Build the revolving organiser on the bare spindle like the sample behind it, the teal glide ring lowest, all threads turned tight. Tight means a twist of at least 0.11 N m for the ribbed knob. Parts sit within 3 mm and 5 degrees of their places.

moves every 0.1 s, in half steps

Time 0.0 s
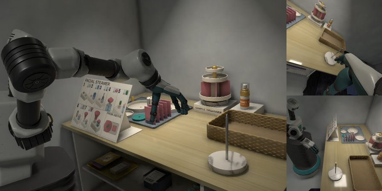C516 R513580465500600500586500552096t515488623i521606624m504606625r487607622l472604602e434518397

R497496503
Rm500498500
Ri498500500m500481499r500489501l500498501
R497496500i496500500m500456485r500458494l502476507
Ri495500500m502444462r502436467l506446496
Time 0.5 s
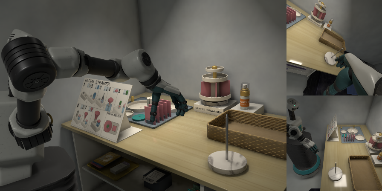C516 R513580465500600500586500552087t515488623i518605624m504573618r487578620l473590608e434518397

Rm502458456r503448447l507438468
Ri498500500m502481468r502475456l504462454
Rl502488462
Rm500499494l500500484
Rm500500495r500501495l501500495
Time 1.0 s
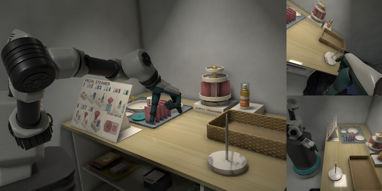C516 R513580465500600500586500552072t515488623i516605624m506543577r490539570l478539561e434518397

R499494501
R504490504502500496500
R514484509504502493500l500500499
R525476512509502489500
R535464516512502483500
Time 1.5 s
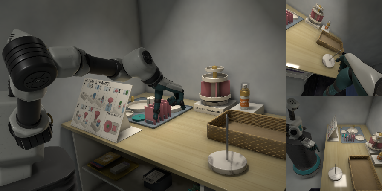C516 R517577467505600504586494551072t515488623i516605624m506543574r490540566l479539560e434517397

R542454521518502478500
R549444525520500475500
R553436530523498472500
R552426534525496471500
R547420538528492468500
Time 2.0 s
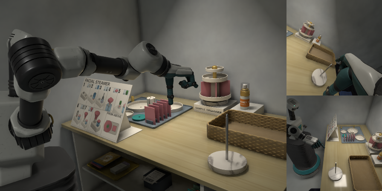C516 R529565473524595519582470549072t515488623i516605624m506543574r490540566l479539560e437518398

R541416541528488468500
R532416542529484470500
R520418544526478472500
R507428543525472477500
R496438542520468481500e523520498
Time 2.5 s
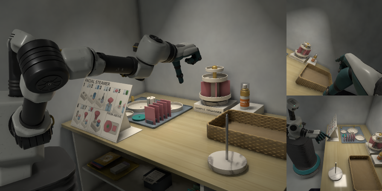C516 R537544485540579546562440551072t515488623i516605624m506543574r490540566l479539560e441520399

R483454541516464485500e526522495
R474472536510462490500
R467492529503460497500
R460510522497460503500
R457528513488462508500
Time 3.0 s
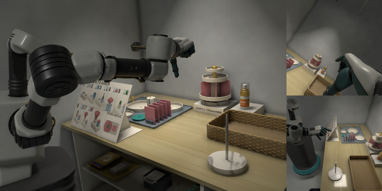C516 R530541493525576560541436565072t515488623i516605624m506543574r490540566l479539560e446523399

R456542503484466512500
R459552492478470518500
R462558484474472519500
R465560475471478519500
R471558470470482520500
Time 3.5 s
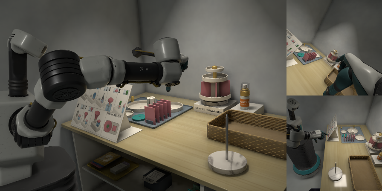C516 R521554490503587548532453582072t515488623i516605624m506543574r490540566l479539560e450526400

R473556465470488520500
R477552464473490521500
R481544466476494518500
R485536470478496515500
R488524476481498509500
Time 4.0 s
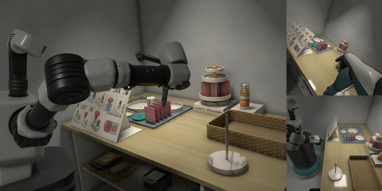C516 R516568480484595527531479593072t515488623i516605624m506543574r490540566l479539560e453528400

R490516484487498507500
R495506491
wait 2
R496496501
hold
R494498500
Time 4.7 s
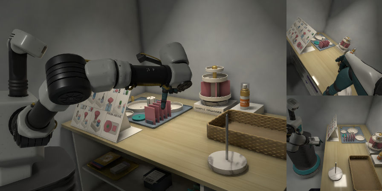C516 R515570478482596523531484594072t515488623i516605624m506543574r490540566l479539560e453529400

R483508485499488499500
R468522470496472496500
R466536455493462496500
R474542453492458497500
R490544454490460498500
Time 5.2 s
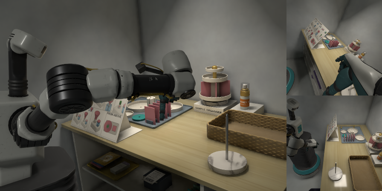C516 R510578469480597514506487599072t515488623i516605624m506543574r490540566l479539560e454534397

R501544455489460500500
R508542456487460501500
R511542459487460501500
R514540465490458501500
R515538469490458501500
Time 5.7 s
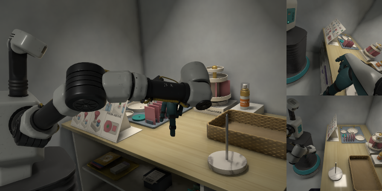C516 R513589459477597498472496596072t515488623i516605624m506543574r490540566l479539560e462535404

R515536475491458503500
R513536479493460501500
R510536482494460503500
R507534485496458501500
R505532487496458501500
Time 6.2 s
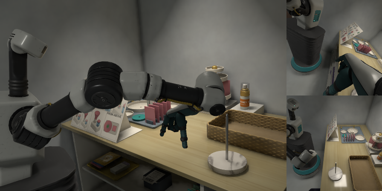C516 R516598453479597485441499581072t515488623i516605624m506543574r490540566l479539560e471538417

R502532487496458501500
R496532482494458503500
R494530476494460503500
R490526463493460501500
R486522456492460500500
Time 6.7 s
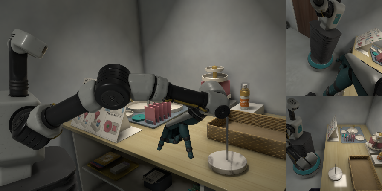C516 R516606446484595474417501556072t515488623i516605624m506543574r490540566l479539560e475541424

R487512466493472498500
R492504483
hold
hold
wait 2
R496494501
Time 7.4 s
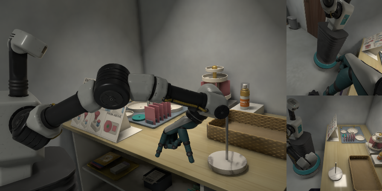C516 R515608443487595470412503548072t515488623i516605624m506543574r490540566l479539560e475541423

R494492503
R493492501
hold
R496496501
hold
hold
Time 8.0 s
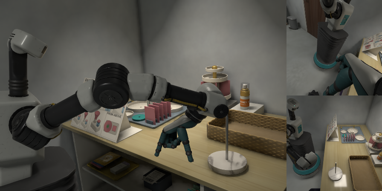C516 R515607443487595470412503548072t515488623i516605624m506543574r490540566l479539560e474540423

B500500502
B502500507
B504499515
B506499523
R499498501 B508498532
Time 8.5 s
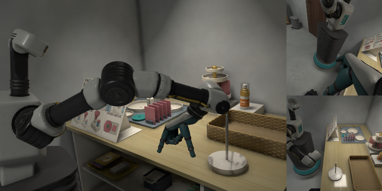C516 R518608451489595470410503544072t515488623i516605624m506543574r490540566l479539560e478540428

B510498540
B512498547
B513498553
B515497559
B517497566
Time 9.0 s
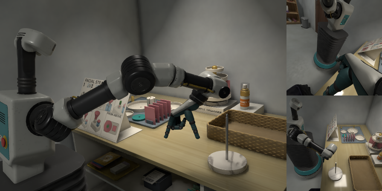C516 R526607479494595468404503528072t515488623i516605624m506543574r490540566l479539560e491540451

B518497570
B519497574
B520497579
B521497581
B521497584
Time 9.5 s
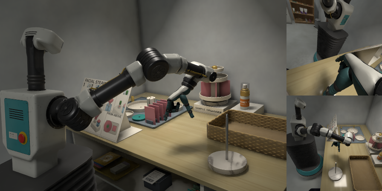C516 R529607527503595468400503500072t515488623i516605624m506543574r490540566l479539560e503540491

B521497585
B522497585
B522497585
B521497584
B521497582
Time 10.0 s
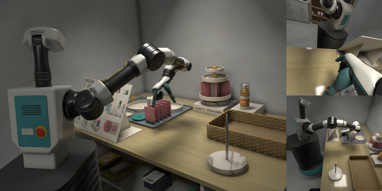C516 R513608584514595471406503466072t515488623i516605624m506543574r490540566l479539560e502540537

B520497580
B519497576
B518498572
B517498567
B516498561
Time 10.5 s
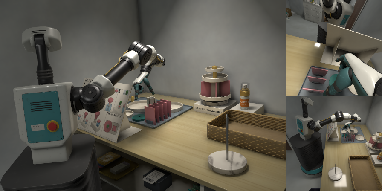C516 R488608623521595475418503443072t515488623i516605624m506543574r490540566l479539560e490540575

B514497555
B512497548
B510498541
B509499534
B507499526
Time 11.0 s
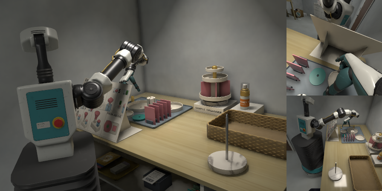C516 R469607643524595479428503431072t515488623i516605624m506543574r490540566l479539560e477540597

B504499518
B502499510
hold
hold
hold
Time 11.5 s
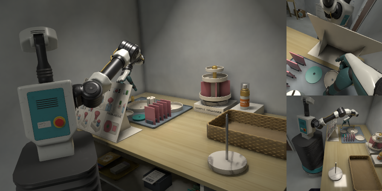C516 R466607645525595480430503429072t515488623i516605624m506543574r490540566l479539560e474540601

hold
R506512489499484499500
R513526479497468497500
R518534472497460494500
R516534471497460494500
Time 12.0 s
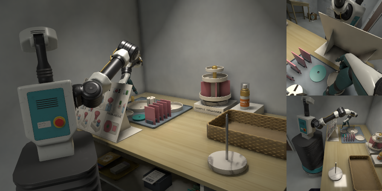C516 R469613642531594484445503416072t515488623i516605624m506543574r490540566l479539560e474540602

R516534471497458494500
R518534472497458497500
R518534472497458497500
R519534471497458497500
R516532471497460494500
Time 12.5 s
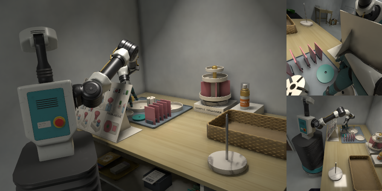C516 R474622636538592494478502402072t515488623i516605624m506543574r490540566l479539560e474539601

R516532471497460494500
R516532471499460496500
R516530471497458497500
R516528471497458497500
R513526473497462494500
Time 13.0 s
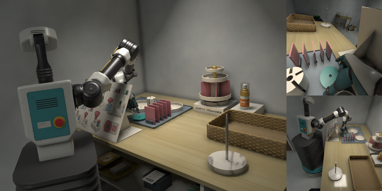C516 R478630631541591505510501400072t515488623i516605624m506543574r490540566l479539560e476538599

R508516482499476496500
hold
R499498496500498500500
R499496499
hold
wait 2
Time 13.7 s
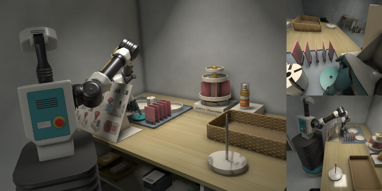C516 R480632629542591509521500402072t515488623i516605624m506543574r490540566l479539560e476538599

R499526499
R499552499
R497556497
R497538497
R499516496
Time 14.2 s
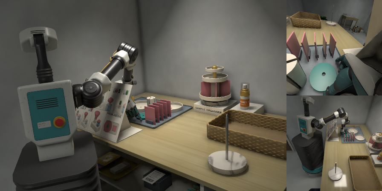C516 R479642629542590509521500402072t515488623i516605624m506543574r490540566l479539560e473542603

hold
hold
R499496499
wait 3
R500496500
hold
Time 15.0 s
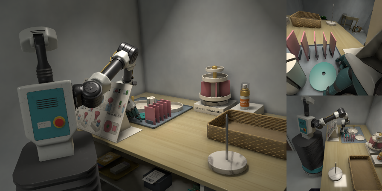C516 R479643629542591509521500402072t515488623i516605624m506543574r490540566l479539560e473543604

hold
hold
R497476497
R497456497
R499442499
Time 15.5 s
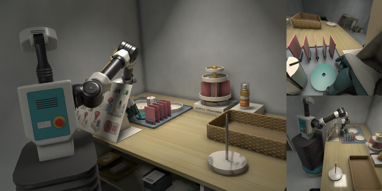C516 R479638629542591509521500402072t515488623i516605624m506543574r490540566l479539560e474541602

R500446497
R500464497
hold
hold
hold
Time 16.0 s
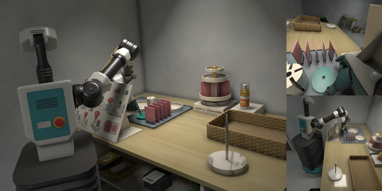C516 R480633629541591509521500402072t515488623i516605624m506543574r490540566l479539560e476538599

hold
R500464517497504500500
R503434533497506500500
R521418527500502500500
R537426507501496501500
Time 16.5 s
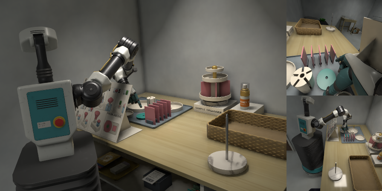C516 R482621634541591507519499402072t515488623i516605624m506543574r490540566l479539560e475535597

R534452495
hold
R500494497500500497500
hold
hold
